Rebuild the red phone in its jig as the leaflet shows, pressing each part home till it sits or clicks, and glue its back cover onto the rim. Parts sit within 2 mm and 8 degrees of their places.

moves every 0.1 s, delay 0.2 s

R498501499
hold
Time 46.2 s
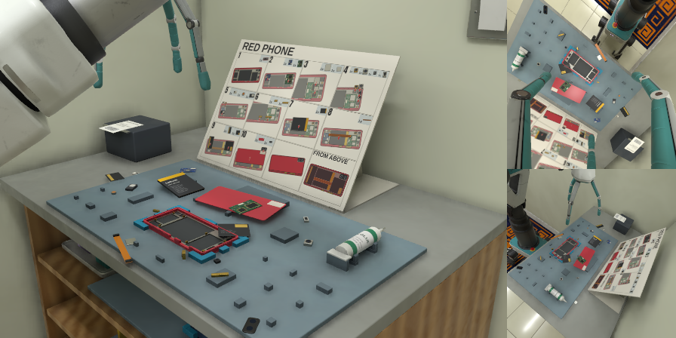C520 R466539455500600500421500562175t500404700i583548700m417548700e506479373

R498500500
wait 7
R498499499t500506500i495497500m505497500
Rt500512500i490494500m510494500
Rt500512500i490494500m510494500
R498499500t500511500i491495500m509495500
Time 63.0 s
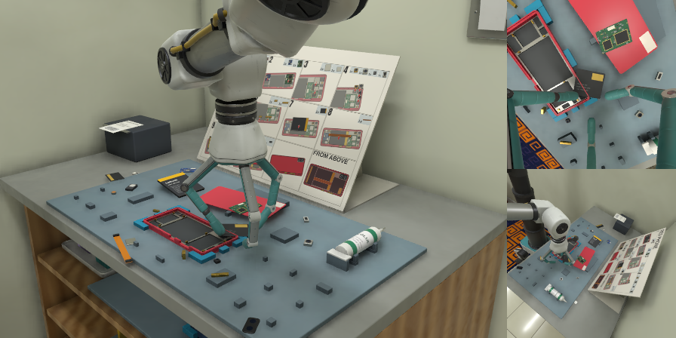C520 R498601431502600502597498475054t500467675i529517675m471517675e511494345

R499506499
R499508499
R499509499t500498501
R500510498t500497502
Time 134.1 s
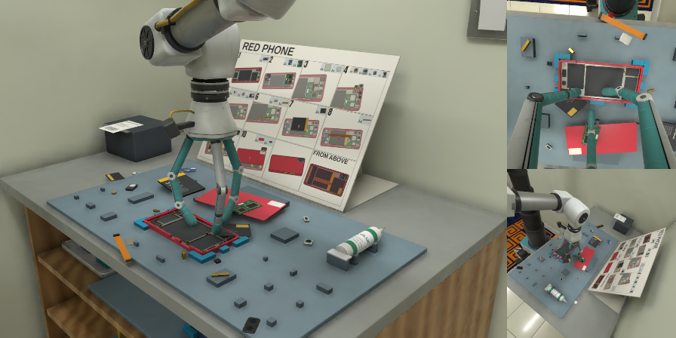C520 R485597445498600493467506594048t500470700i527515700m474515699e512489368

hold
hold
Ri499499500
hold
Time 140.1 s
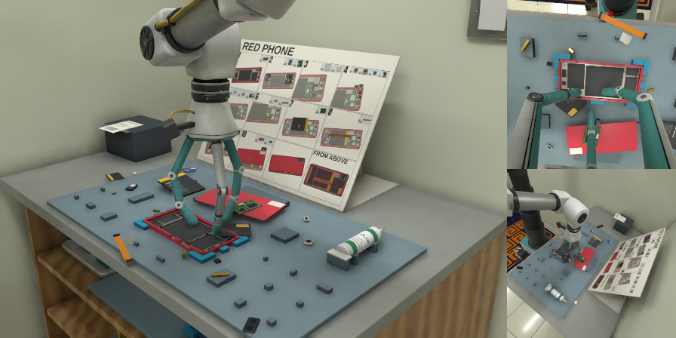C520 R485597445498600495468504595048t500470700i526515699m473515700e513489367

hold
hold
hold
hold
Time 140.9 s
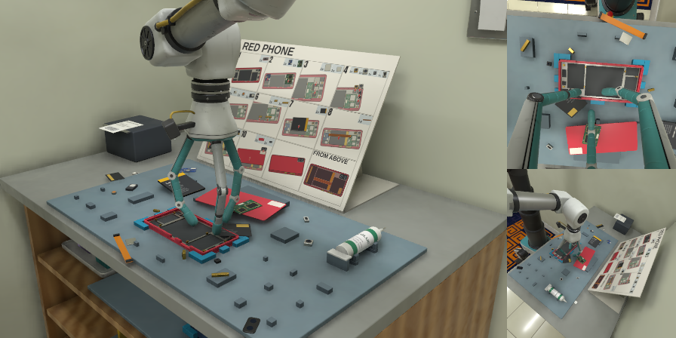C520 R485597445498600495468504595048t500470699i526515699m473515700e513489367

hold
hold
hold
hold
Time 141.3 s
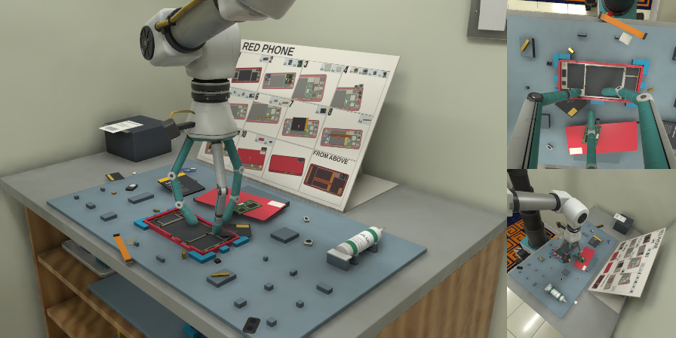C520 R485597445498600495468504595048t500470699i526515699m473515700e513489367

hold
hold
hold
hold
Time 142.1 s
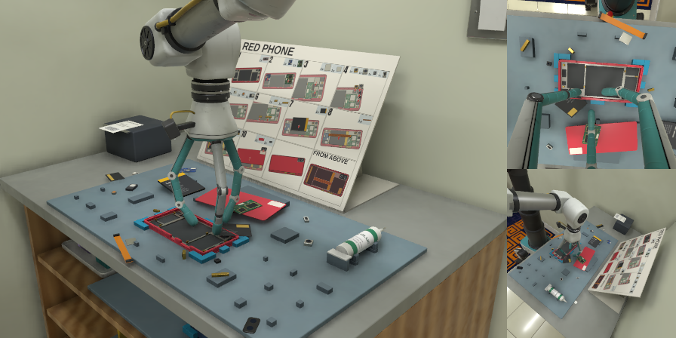C520 R485597445498600495468504595048t500470699i526515699m473515700e513489367

hold
hold
hold
hold
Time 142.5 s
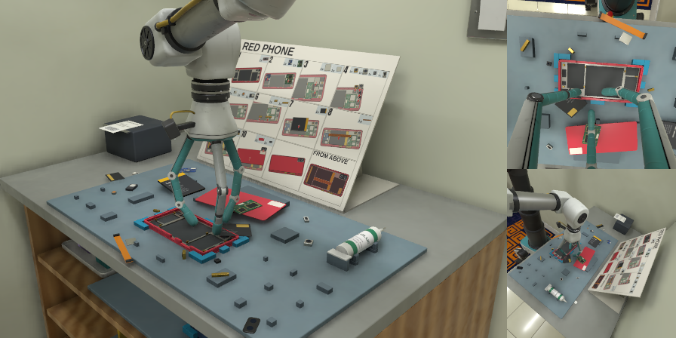C520 R485597445498600495468504595048t500470699i526515699m473515700e513489367

hold
hold
hold
hold
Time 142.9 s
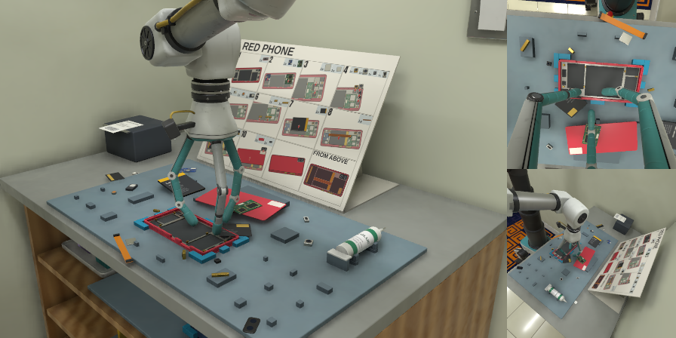C520 R485597445498600495468504595048t500470699i526515699m473515700e513489367

hold
hold
hold
hold
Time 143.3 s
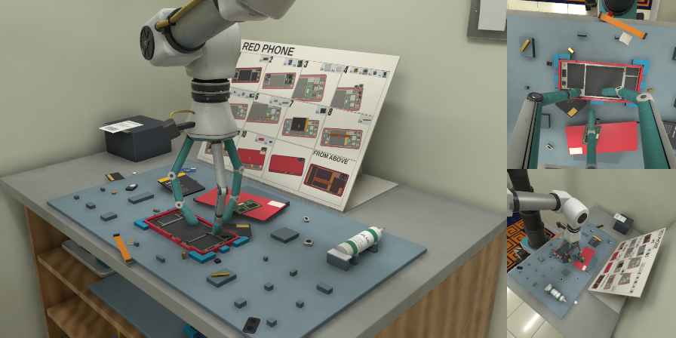C520 R485597445498600495468504595048t500470699i526515699m473515700e513489367

hold
hold
hold
hold
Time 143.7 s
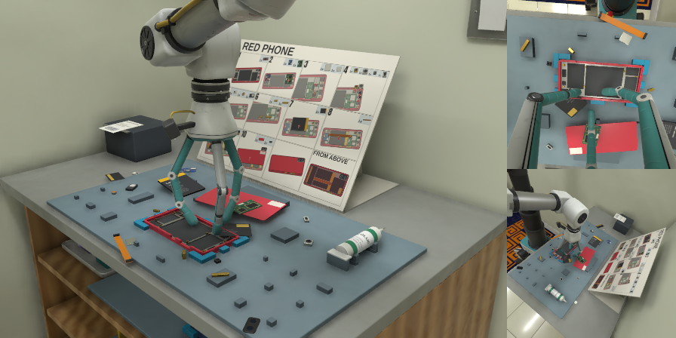C520 R485597445498600495468504595048t500470699i526515699m473515700e513489367

hold
hold
hold
hold
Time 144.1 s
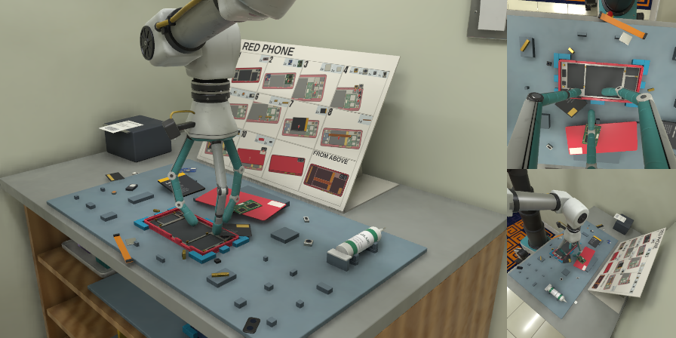C520 R485597445498600495468504595048t500470699i526515699m473515700e513489367

hold
hold
hold
hold
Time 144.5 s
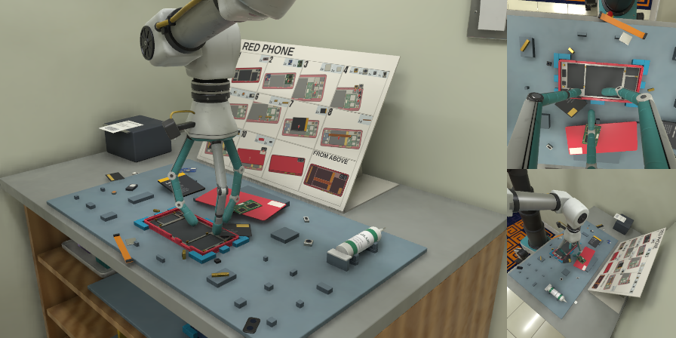C520 R485597445498600495468504595048t500470699i526515699m473515700e513489367

hold
hold
hold
hold
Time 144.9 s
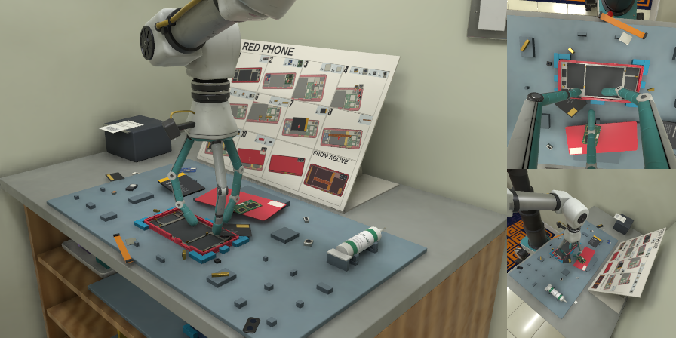C520 R485597445498600495468504595048t500470699i526515699m473515700e513489367

hold
hold
hold
hold
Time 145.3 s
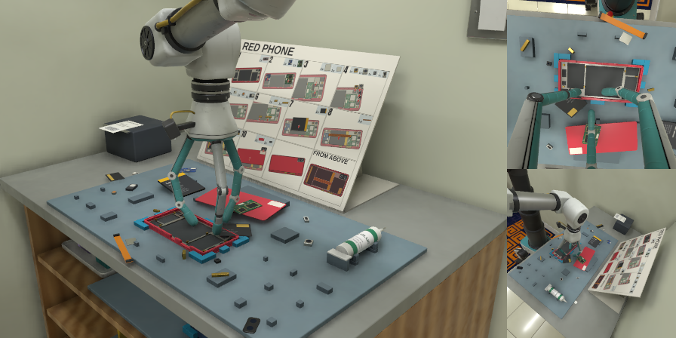C520 R485597445498600495468504595048t500470699i526515699m473515700e513489367

hold
hold
hold
hold
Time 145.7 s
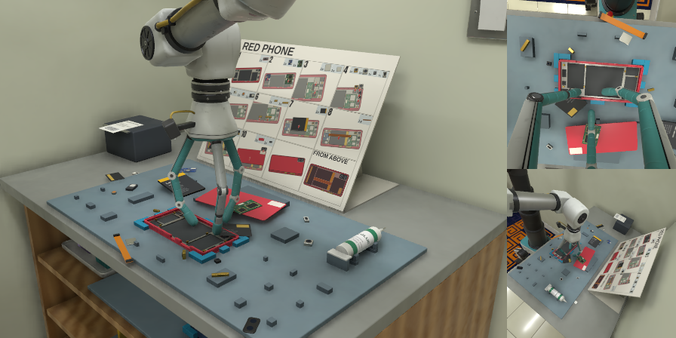C520 R485597445498600495468504595048t500470699i526515699m473515700e513489367

hold
hold
hold
hold
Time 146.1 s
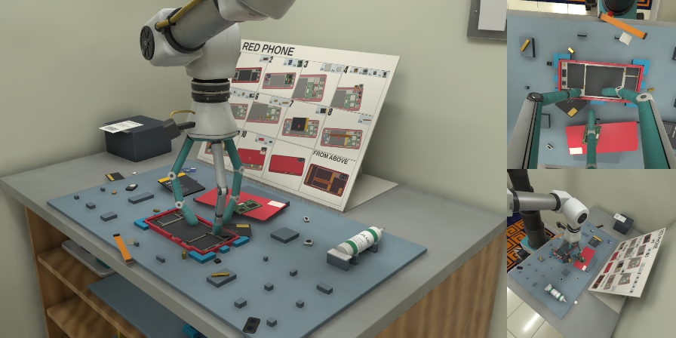C520 R485597445498600495468504595048t500470699i526515699m473515700e513489367

hold
hold
hold
Rt500492503
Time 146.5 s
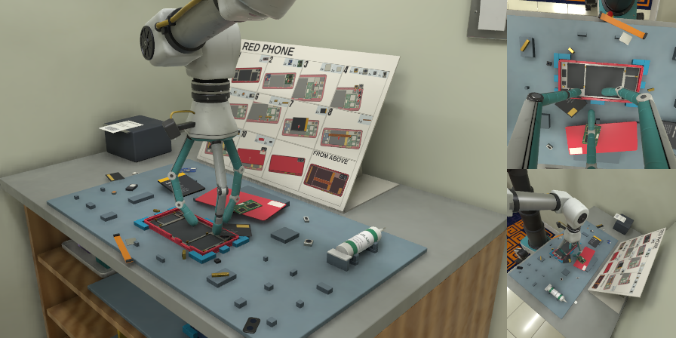C520 R485597445498600495468504595048t500470699i526515699m473515700e513489367

hold
hold
hold
hold
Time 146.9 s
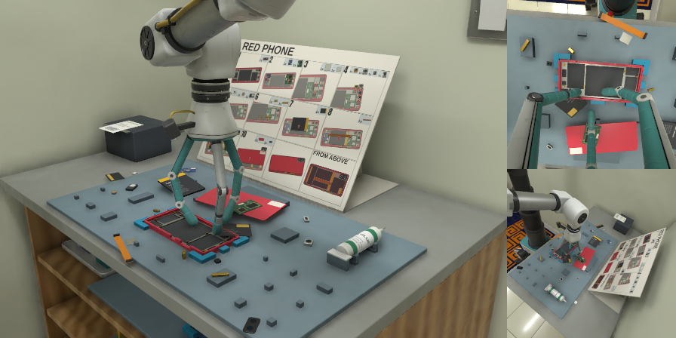C520 R485597445498600495468504595048t500470699i526515699m473515700e513489367

hold
hold
hold
hold
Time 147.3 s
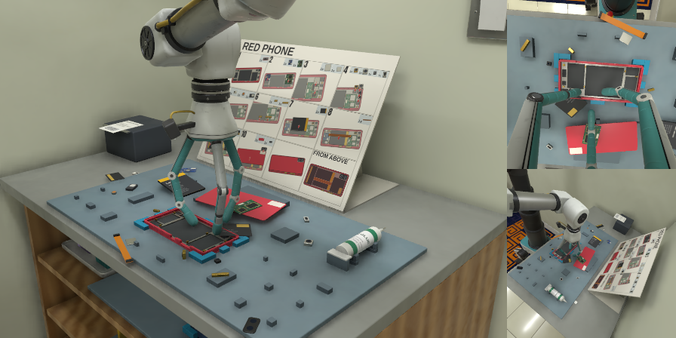C520 R485597445498600495468504595048t500470699i526515699m473515700e513489367

hold
hold
hold
hold
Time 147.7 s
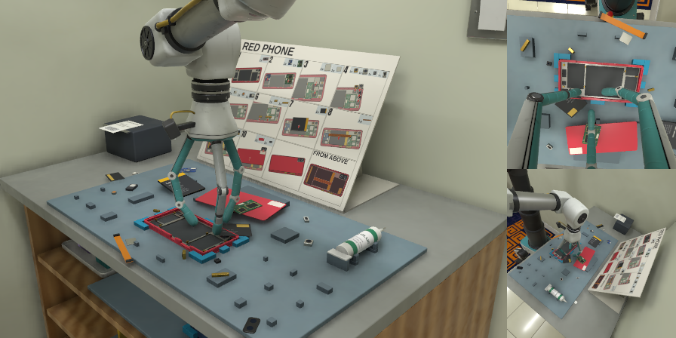C520 R485597445498600495468504595048t500470699i526515699m473515700e513489367

hold
hold
hold
hold
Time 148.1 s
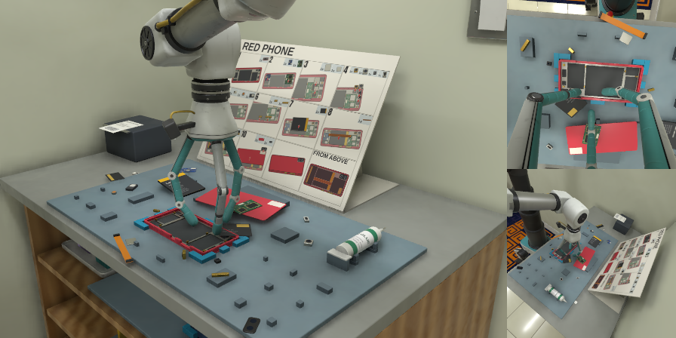C520 R485597445498600495468504595048t500470699i526515699m473515700e513489367

hold
hold
hold
hold
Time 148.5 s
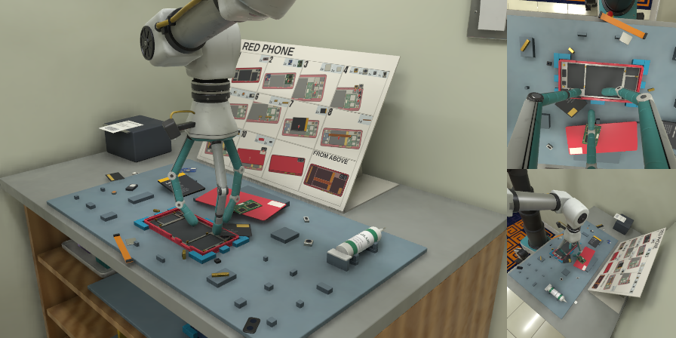C520 R485597445498600495468504595048t500470699i526515699m473515700e513489367

hold
hold
hold
hold
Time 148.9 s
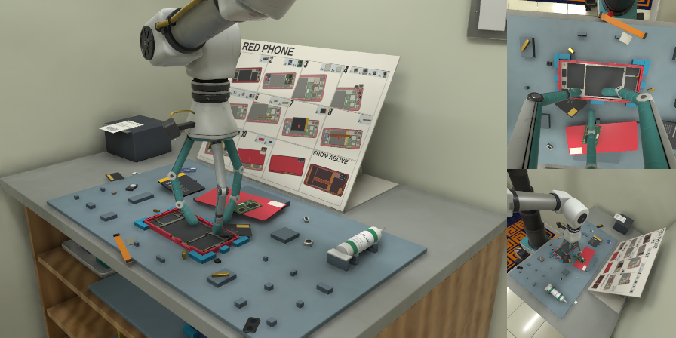C520 R485597445498600495468504595048t500470699i526515699m473515700e513489367

hold
hold
hold
hold
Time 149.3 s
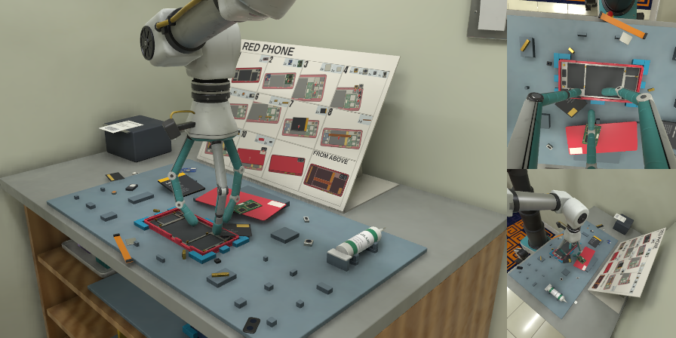C520 R485597445498600495468504595048t500470699i526515699m473515700e513489367

hold
hold
hold
hold
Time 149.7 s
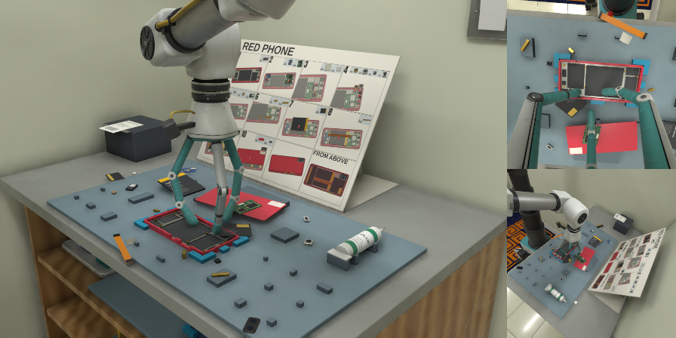C520 R485597445498600495468504595048t500470699i526515699m473515700e513489367

hold
hold
hold
hold
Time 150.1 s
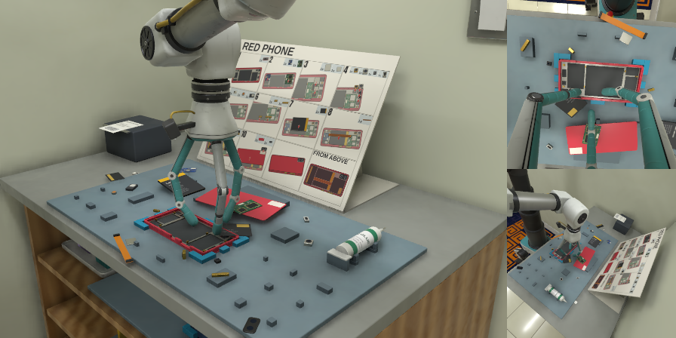C520 R485597445498600495468504595048t500470699i526515699m473515700e513489367

hold
hold
hold
hold
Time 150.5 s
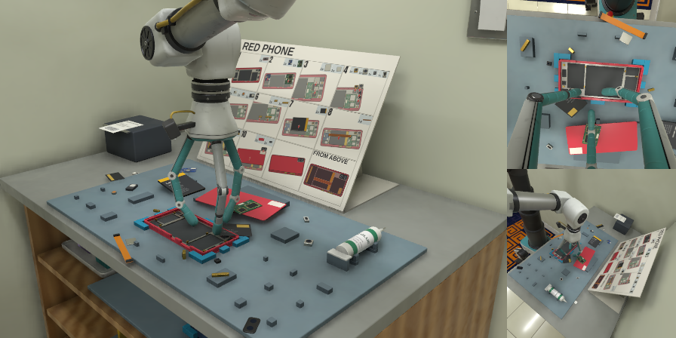C520 R485597445498600495468504595048t500470699i526515699m473515700e513489367

hold
hold
hold
hold
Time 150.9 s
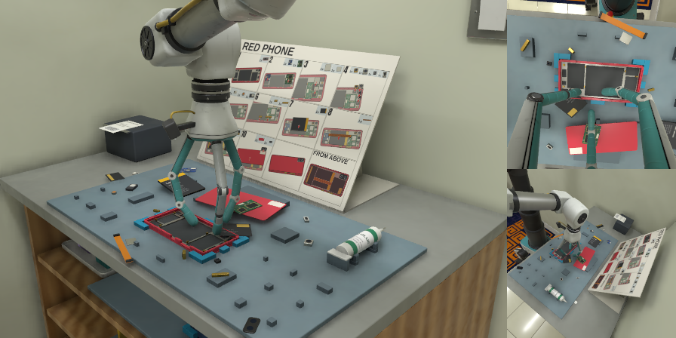C520 R485597445498600495468504595048t500470699i526515699m473515700e513489367

hold
hold
hold
hold
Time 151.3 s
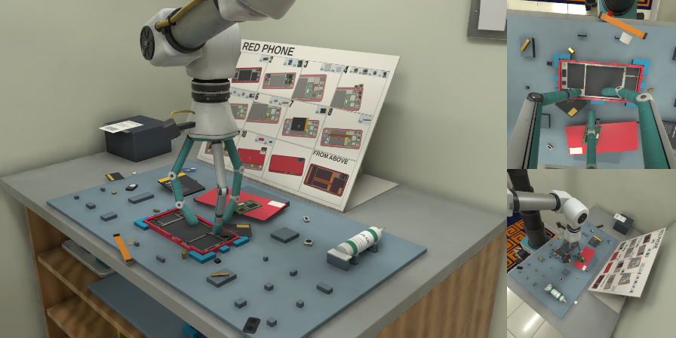C520 R485597445498600495468504595048t500470699i526515699m473515700e513489367

hold
hold
hold
hold
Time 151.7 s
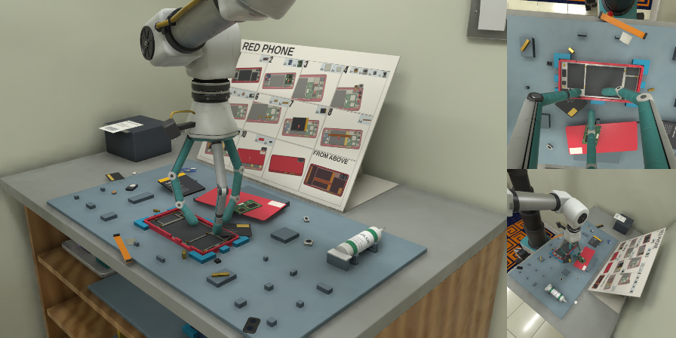C520 R485597445498600495468504595048t500470699i526515699m473515700e513489367

hold
hold
hold
hold
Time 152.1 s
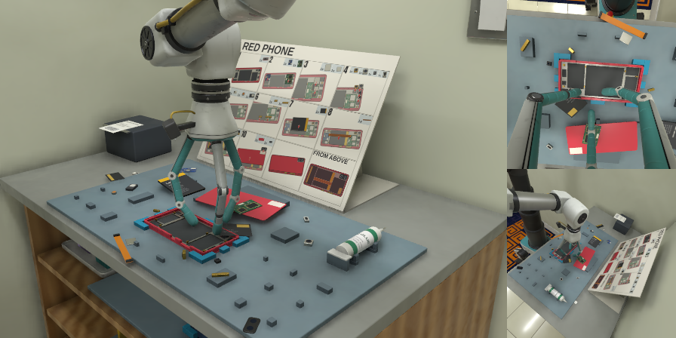C520 R485597445498600495468504595048t500470699i526515699m473515700e513489367

hold
hold
hold
hold
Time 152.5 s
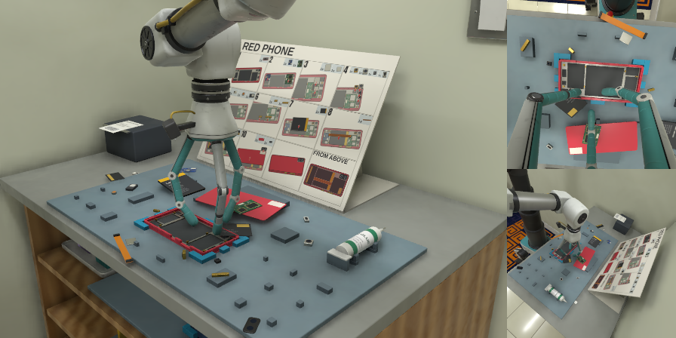C520 R485597445498600495468504595048t500470699i526515699m473515700e513489367

Rt500493503
hold
hold
hold
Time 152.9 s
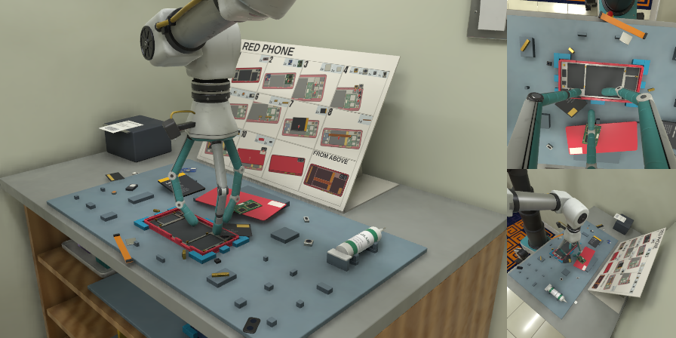C520 R485597445498600495468504595048t500470699i526515699m473515700e513489367

Rt500492503
hold
hold
hold
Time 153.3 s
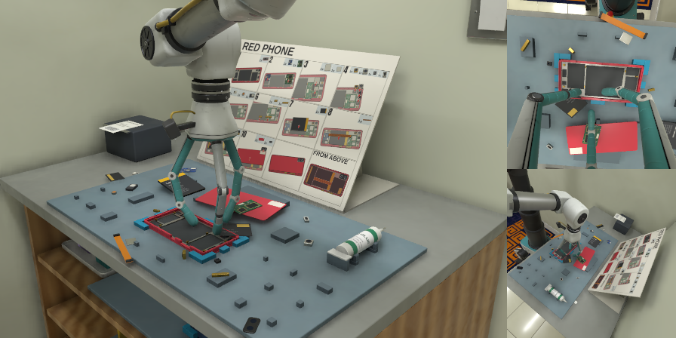C520 R485597445498600495468504595048t500470699i526515699m473515700e513489367

hold
hold
hold
hold
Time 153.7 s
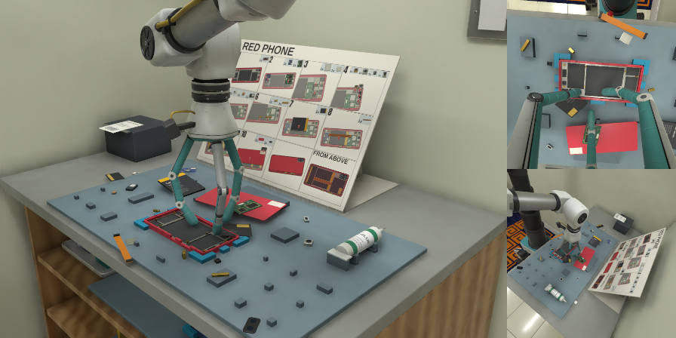C520 R485597445498600495468504595048t500470699i526515699m473515700e513489367

hold
hold
hold
hold
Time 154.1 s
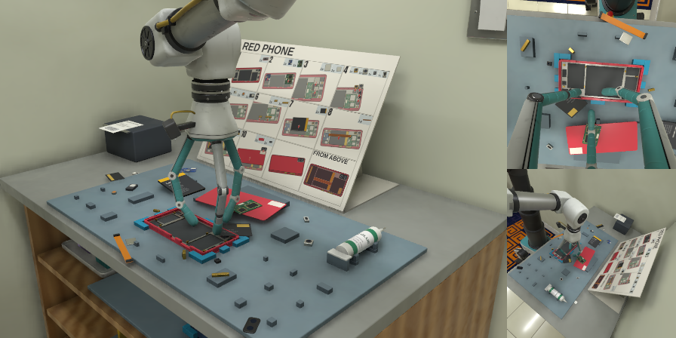C520 R485597445498600495468504595048t500470699i526515699m473515700e513489367

hold
hold
hold
hold
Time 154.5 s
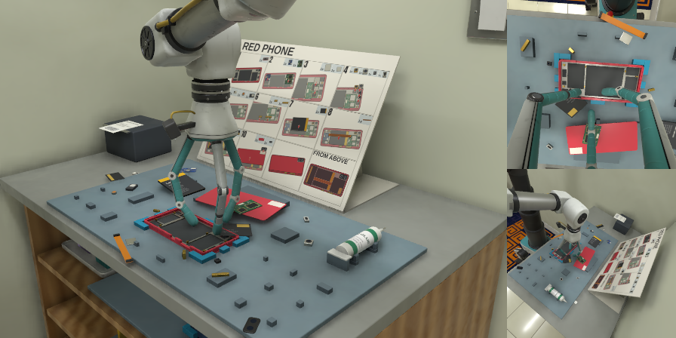C520 R485597445498600495468504595048t500470699i526515699m473515700e513489367

hold
hold
hold
hold
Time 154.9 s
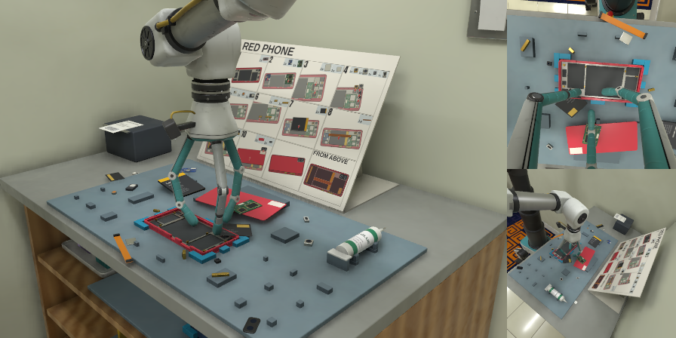C520 R485597445498600495468504595048t500470699i526515699m473515700e513489367

hold
hold
hold
hold
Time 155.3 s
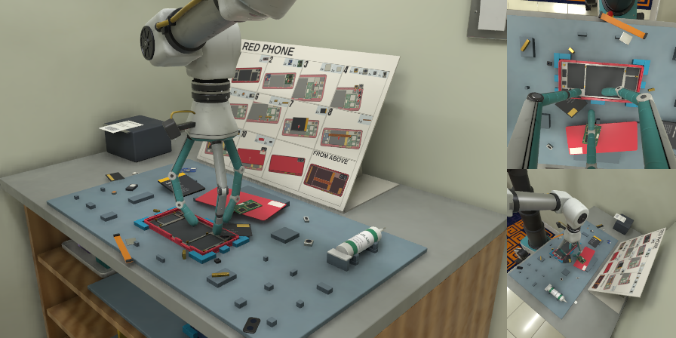C520 R485597445498600495468504595048t500470699i526515699m473515700e513489367

hold
hold
hold
hold
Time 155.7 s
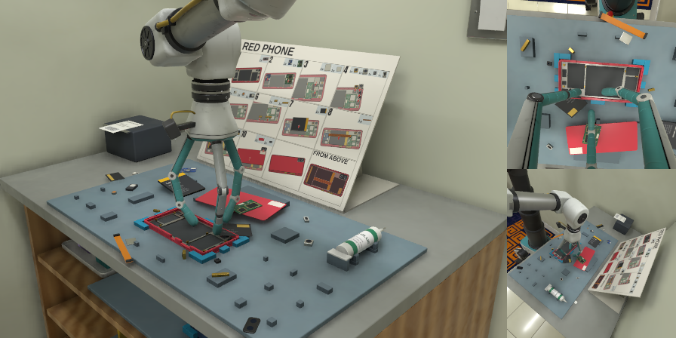C520 R485597445498600495468504595048t500470699i526515699m473515700e513489367

hold
hold
hold
hold
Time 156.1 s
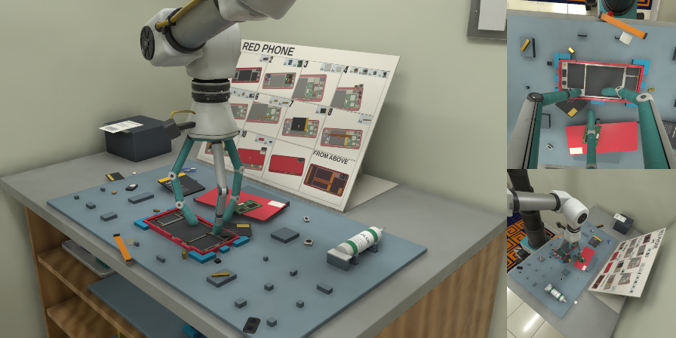C520 R485597445498600495468504595048t500470699i526515699m473515700e513489367

hold
hold
hold
hold
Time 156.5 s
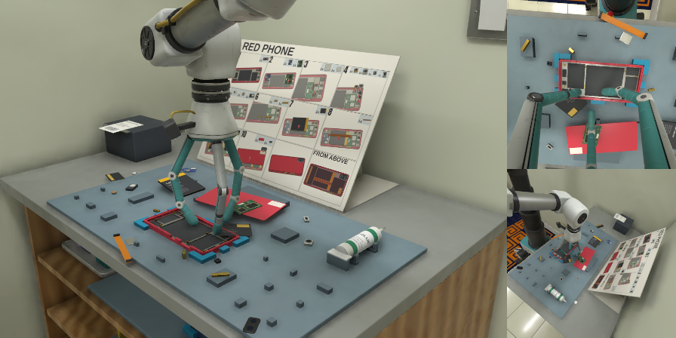C520 R485597445498600495468504595048t500470699i526515699m473515700e513489367

hold
hold
Rt500491503
hold
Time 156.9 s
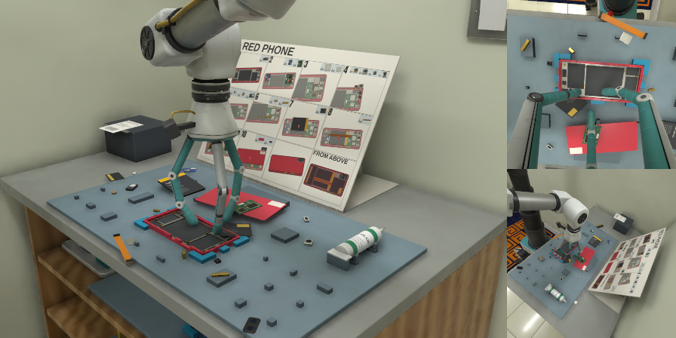C520 R485597445498600495468504595048t500470699i526515699m473515700e513489367

hold
hold
Rt500492503
hold
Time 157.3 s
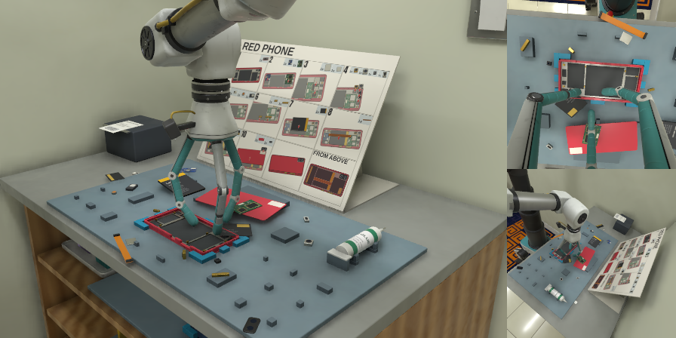C520 R485597445498600495468504595048t500470699i526515699m473515700e513489367

hold
hold
hold
hold
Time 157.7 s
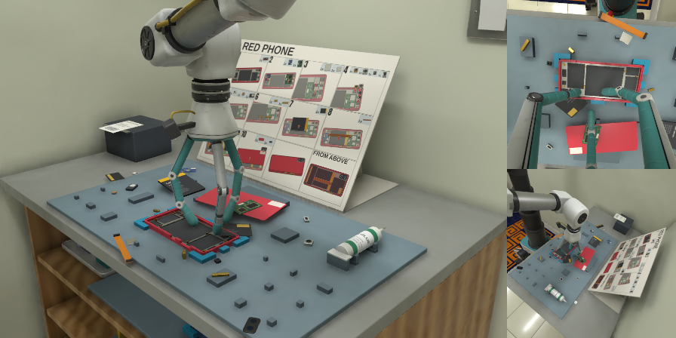C520 R485597445498600495468504595048t500470699i526515699m473515700e513489367

hold
hold
hold
hold
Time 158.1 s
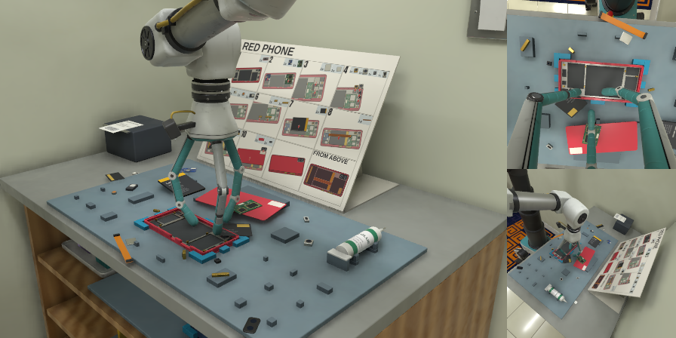C520 R485597445498600495468504595048t500470699i526515699m473515700e513489367

hold
hold
hold
hold
